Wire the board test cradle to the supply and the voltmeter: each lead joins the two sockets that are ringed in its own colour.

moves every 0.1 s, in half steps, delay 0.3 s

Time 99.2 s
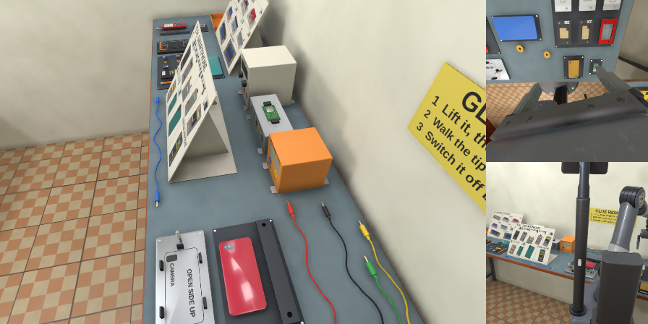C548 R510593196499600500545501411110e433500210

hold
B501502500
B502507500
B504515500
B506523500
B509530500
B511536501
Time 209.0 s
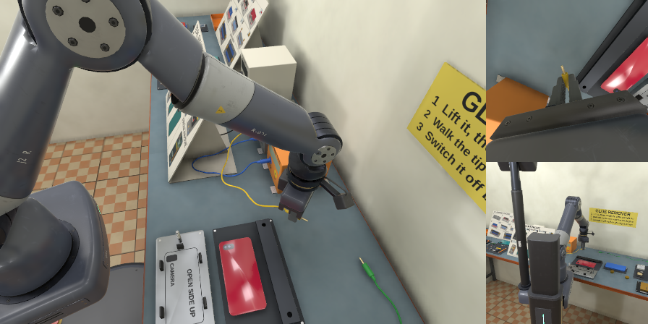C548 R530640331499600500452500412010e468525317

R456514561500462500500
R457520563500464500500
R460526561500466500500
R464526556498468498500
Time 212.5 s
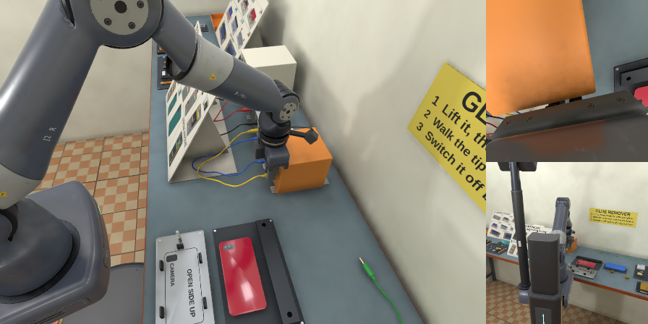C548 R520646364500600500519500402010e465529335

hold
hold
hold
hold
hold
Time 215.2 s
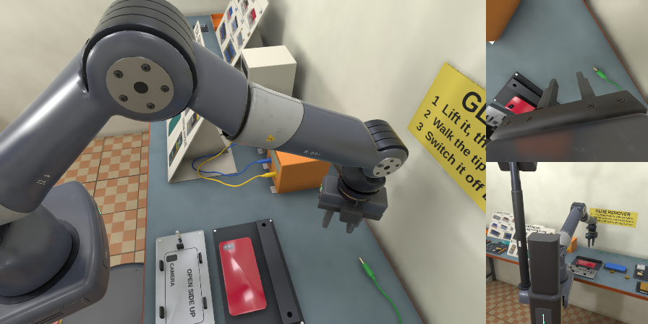C548 R554638320500600501597500478039e478537312

R534518458500462500500
R527516465500464500500
R519514474500468500500
R512510485498472500500
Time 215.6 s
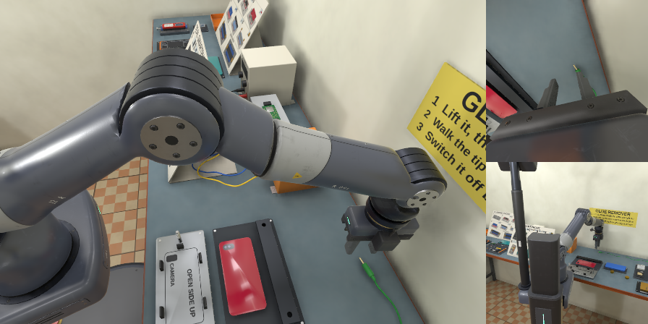C548 R564642309500600501600500506039e485548306

R508508489498476498500
R503504494500484498500
R500502498500490500500
hold
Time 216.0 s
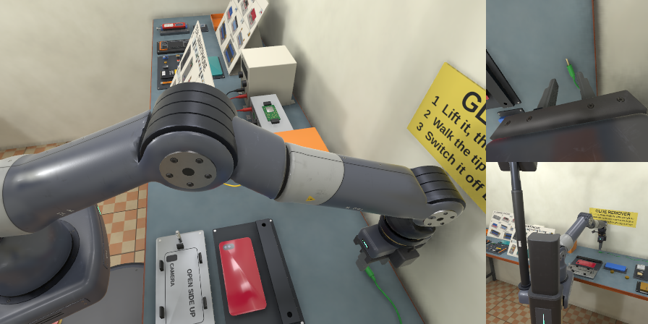C548 R568645304499600500596500529039e489556303

R498500500
hold
hold
hold
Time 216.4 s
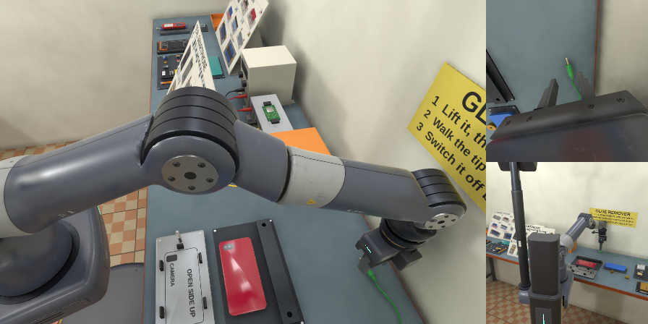C548 R568646304500600500593500536039e489557303

R496508499500500500506
R496520499500502500500
R496532499
R496534499
R496532499
R498526500
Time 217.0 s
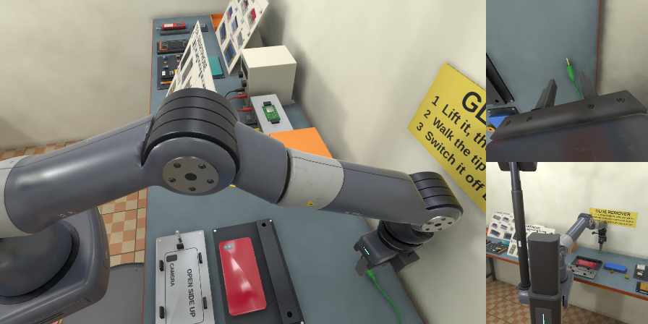C548 R568648304500600500594500535045e489558303

R498518500
R498512500
hold
hold
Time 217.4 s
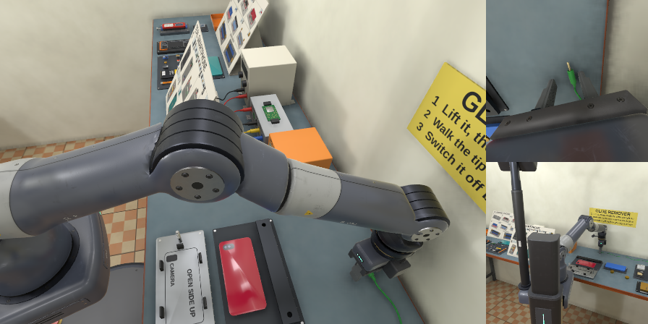C548 R568655304500600500594500534045e490561303

R498502500500500498460
R498502500500500498460
R500502500500500498460
hold
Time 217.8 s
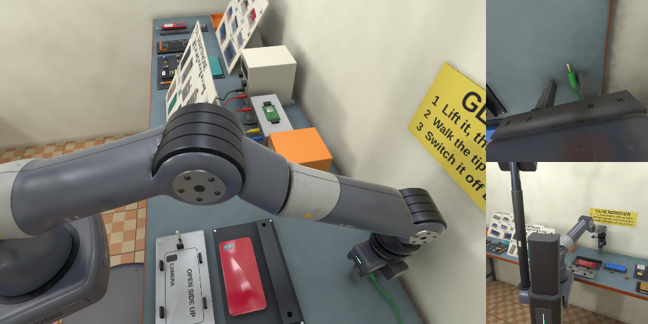C548 R568656304500600500594500535045e491562303

R502502502
hold
hold
hold
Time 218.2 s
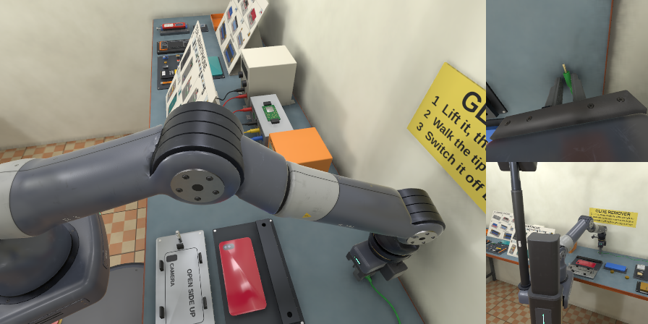C548 R567656303500600500594500535014e491562303

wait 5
R498484502500508500500
R490464503500516500500
R477442503498524500500
R467428508498530502500
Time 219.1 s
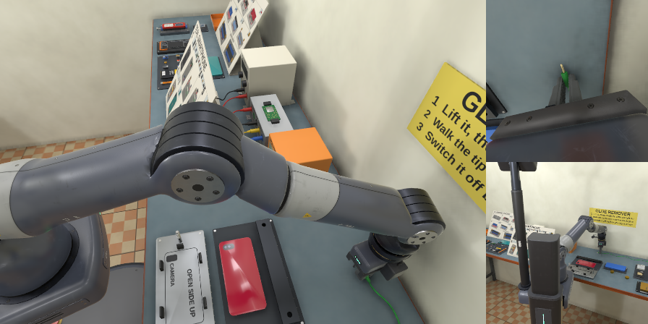C548 R567656304500600500594500534010e491562303

R456422514497532504500
R447424519497534504500
R439430522497536504500
R434436524497536504500
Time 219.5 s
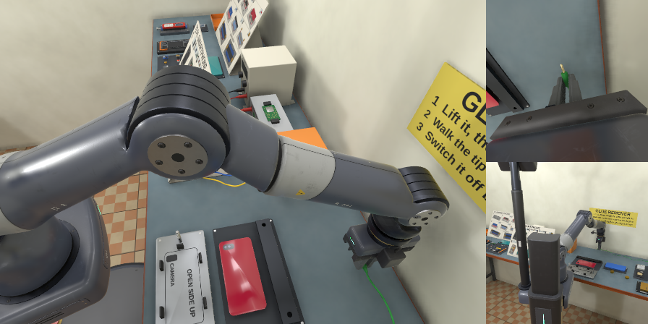C548 R562644305499600499599501515010e487551304

R436444526499536506500
R440450524499534506500
R449458522499534504500
R457466519499530504500
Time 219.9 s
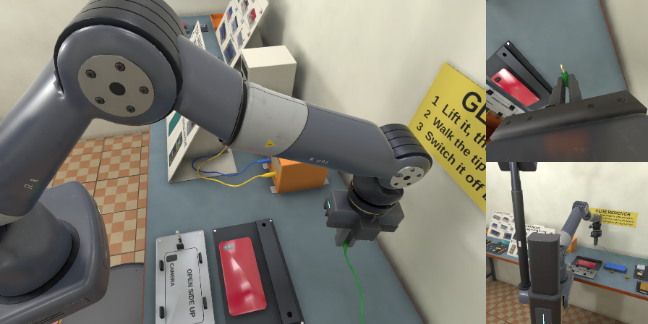C548 R549629310496600497599503489010e477534306

R470476514499524504500
R478482511500518502500
R489490505500510502500
hold
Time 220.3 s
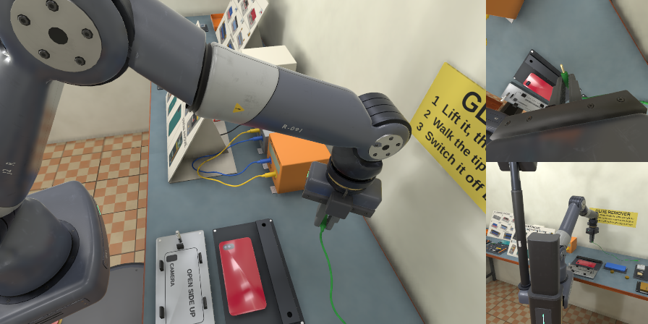C548 R539621315493600498594506465010e469525308

hold
hold
hold
B500501500
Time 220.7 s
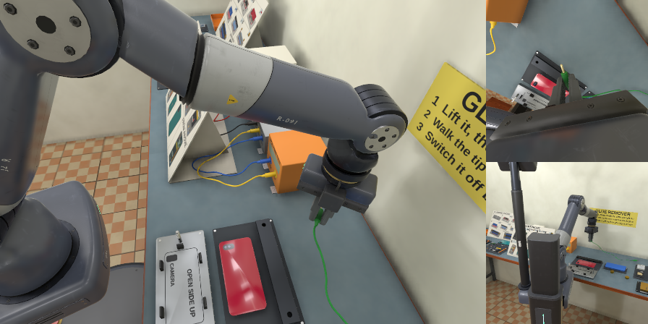C548 R538620316491600498591507459010e467523309

B501505500
B504514500
B507525500
B509535500
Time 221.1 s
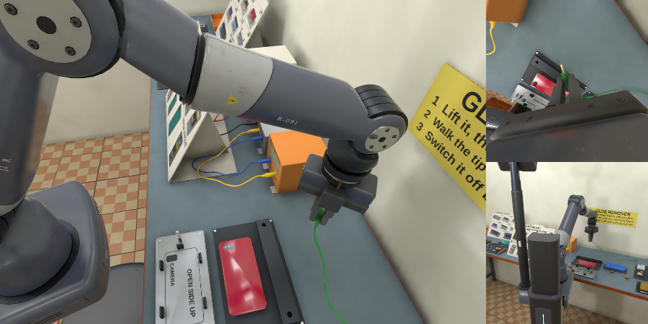C548 R538620316491600498591507460010e467523309

B511544500
B513551499
R498498502 B514556499
B515561500
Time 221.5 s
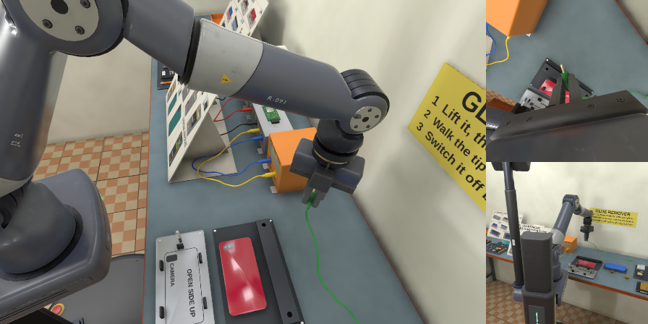C548 R535620328491600498591507460010e465523319

B517565500
B517566500
B517564500
B516563500
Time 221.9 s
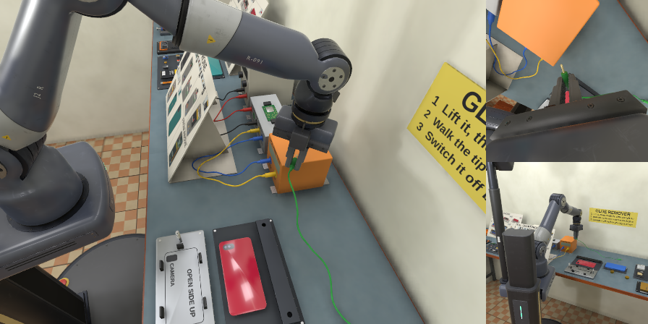C548 R529620353491600498591507460010e459523342

B515559499
B514553499
B512547500
B510539500
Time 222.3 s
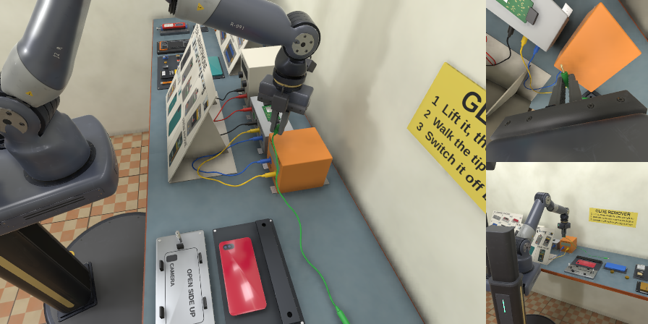C548 R523620381491600498591507459010e453523371

B507530500
B505520500
B502510500
hold
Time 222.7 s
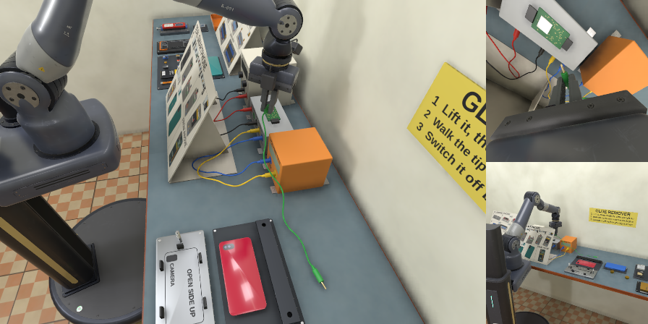C548 R518619400491600498591507459010e448523392

hold
hold
hold
R496500503500506500500
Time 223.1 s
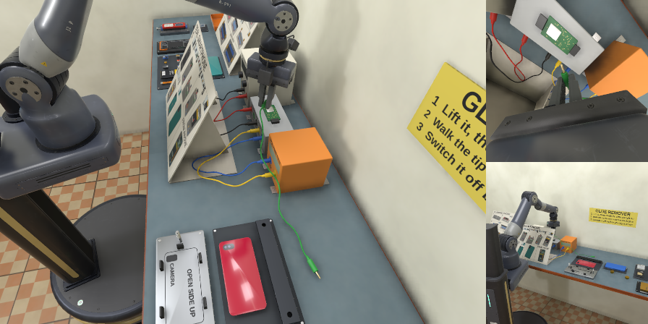C548 R517620404491600498591507459010e446523397

R491504509500514498500
R486510516498522500500
R481516520496528501500
R477522523495530507500
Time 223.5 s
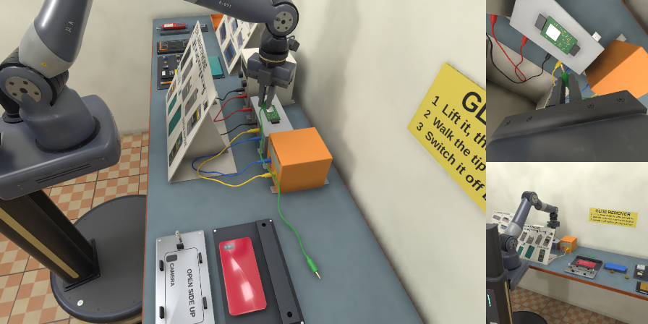C548 R517620404491600499590507456010e447523397

R472524527492530511500
R470522528490530513500
R466520526490530515500
R464520526490530515500
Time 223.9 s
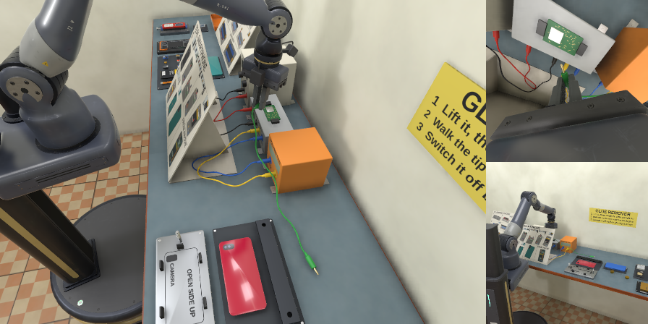C548 R513624409487599497579508439010e446523400

R464522526488530515500
R466524528488530513500
R470528528489530509500
R478534527492530499500
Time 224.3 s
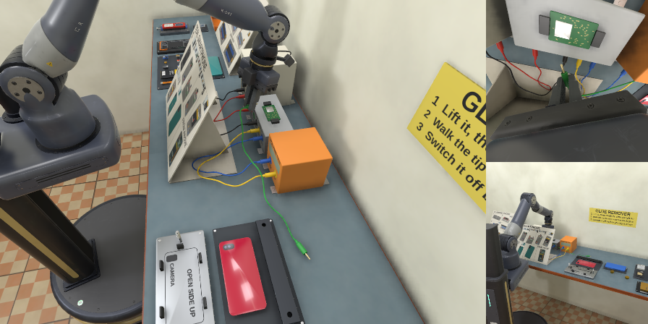C548 R506629415476597493562510422010e449527404

R487538524496528487500
R494538517501524478500
R501534510504522472500
R503528504506518472500
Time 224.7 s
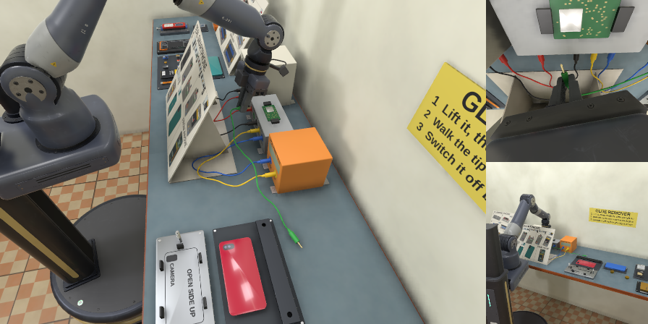C548 R501636421472596492542505410010e451530408

R504522503505514474500
R502516500505512478500
R500512500504512482500
R498510500503510490500
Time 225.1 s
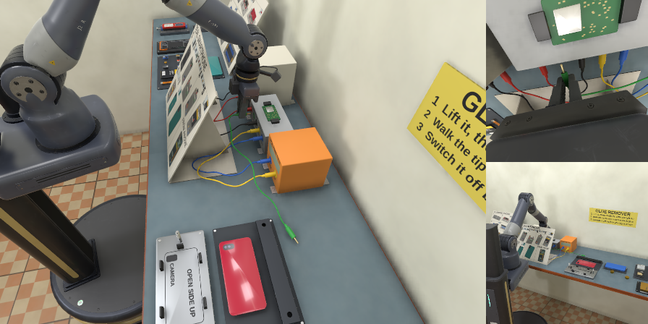C548 R501643423489599497528500404010e448527409

R498506498501508496500
hold
hold
R500498500
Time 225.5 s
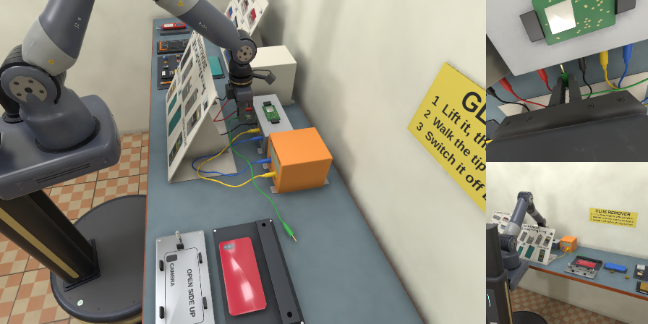C548 R501646423500600500521500402010e446524408

hold
hold
hold
hold
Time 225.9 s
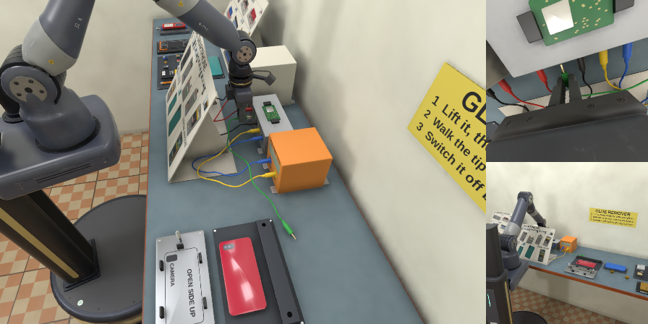C548 R501646423500600500519500402010e446525408

hold
R498500498
hold
hold
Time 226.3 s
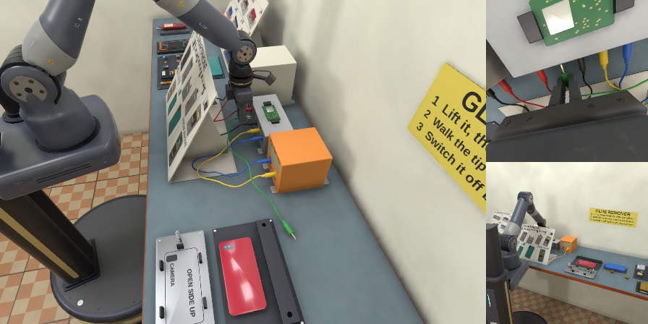C548 R501646423500600500519500402010e446525408

R498498498
hold
R500498500
R504498503
R509498505
R515498506
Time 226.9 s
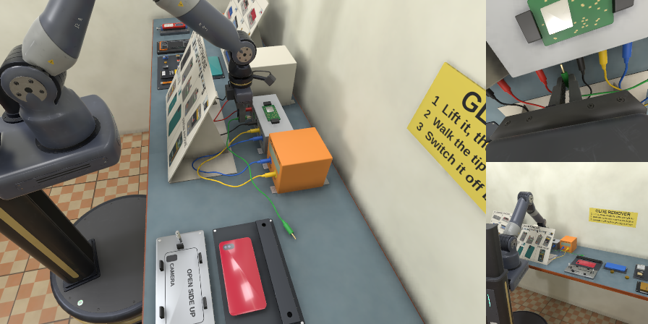C548 R501647423500600500519500402010e446525408

R522498505
R524498505
R528498504
R528498504
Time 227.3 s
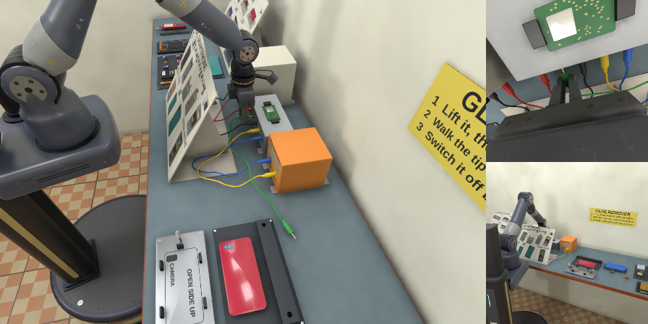C548 R503646424500600500519500402010e447526409

R530498504
R526498503
hold
hold
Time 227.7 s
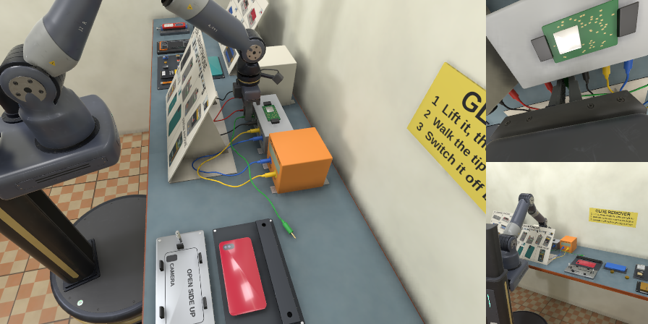C548 R506646425498600499520500402010e449528409

R510498499
R498498498
R497498496
hold
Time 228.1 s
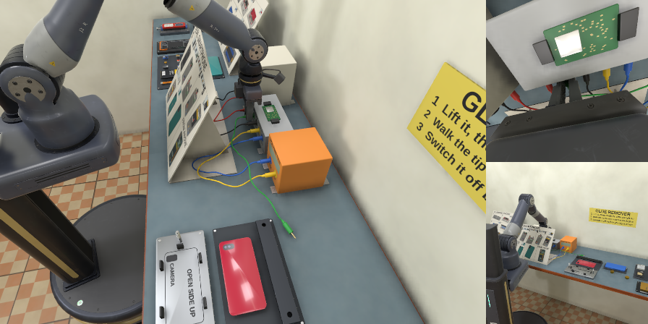C548 R507646425497600499520500402010e450529409

R497496496
hold
R497496496500500498514
hold
R498498498
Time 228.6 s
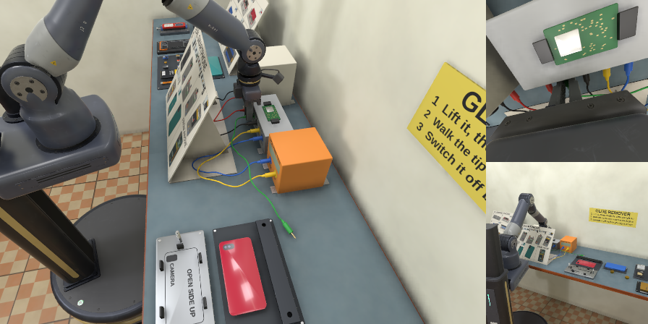C548 R507646425499600500520500402010e449528409

hold
hold
hold
R496488499500508498500
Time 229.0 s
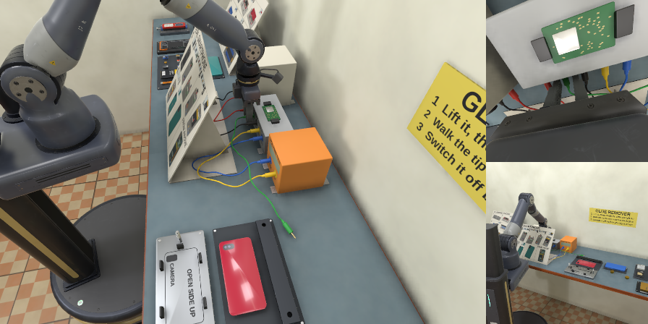C548 R506646425500600500520500402024e448527409

R492476497500516498500
R492466485498524500500
R494464465494528501500
R503468434492530501500
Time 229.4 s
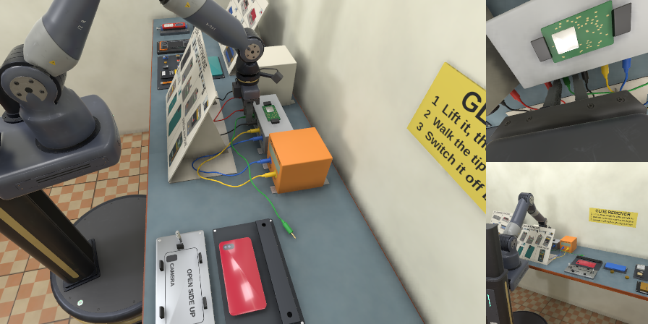C548 R506645425501600500516500401024e448527409

R508476406490532501500
R514484393492528499500
R514490391493524495500
R514494391493522493500
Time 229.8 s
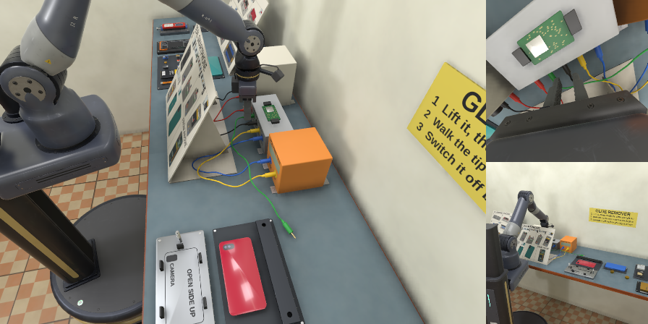C548 R506638415500600495495495400024e445523405

R514498391493520491500
R516498391493520489500
R514500393496520487500
R514502393496520485500
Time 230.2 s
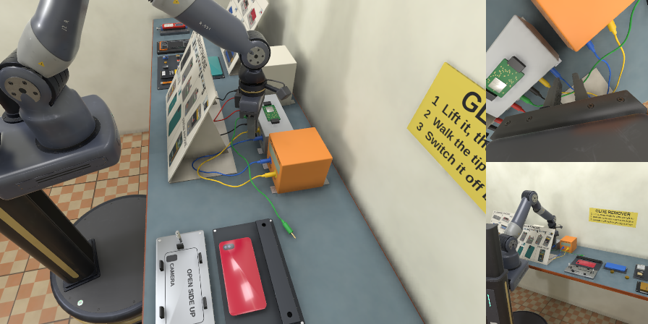C548 R510636391502599490476491403024e445521395

R516504391496522483500
R518504393496522483500
R520506394496522481500
R528510395497524479500
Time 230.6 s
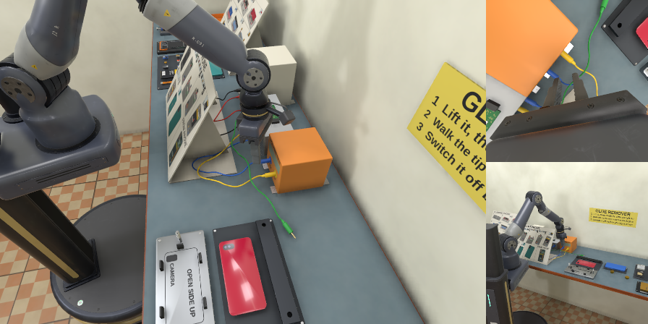C548 R513637368510599486461491408024e445522385

R533514399497526479500
R542518413494526481500
R546520429494526483500
R538518455494524485500
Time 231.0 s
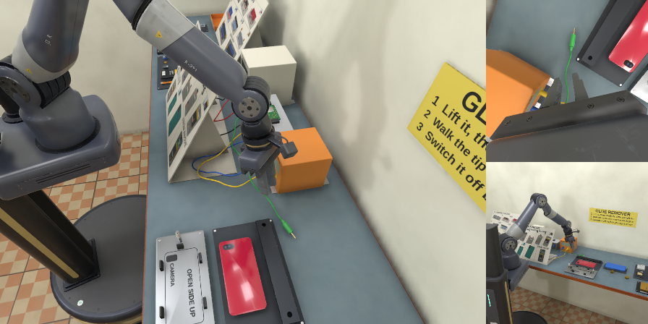C548 R519639345520596481444496417024e446524374

R527514475495520489500
R517508490497514494500
R506506497497508496500
hold
